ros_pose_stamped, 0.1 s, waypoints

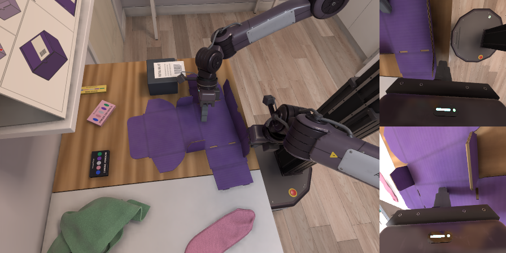R 444 -51 15, 7 49 -87, -8 -87 -49, 0. L 301 83 48, 7 -14 -99, -99 7 -8, 0. Base. Camera 568 316 668, -9 -46 -88, -99 13 4
right_pose: {position: {x: 0.4440, y: -0.0507, z: 0.0153}, orientation: {x: -0.966, y: 0.050, z: -0.025, w: 0.253}}
right_gripper: {position: 0.0000}
left_pose: {position: {x: 0.3006, y: 0.0834, z: 0.0478}, orientation: {x: 0.678, y: -0.731, z: 0.076, w: 0.019}}
left_gripper: {position: 0.0000}
base: {forward: 0.0000, left: 0.0000, turn_left: 0.000}

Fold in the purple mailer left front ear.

right_pose: {position: {x: 0.4334, y: -0.0392, z: 0.0013}, orientation: {x: -0.964, y: 0.048, z: -0.011, w: 0.260}}
right_gripper: {position: 0.0005}
left_pose: {position: {x: 0.2765, y: 0.0916, z: 0.0428}, orientation: {x: 0.705, y: -0.699, z: 0.114, w: -0.018}}
left_gripper: {position: 0.0377}
base: {forward: -0.0003, left: 0.0006, turn_left: 0.000}
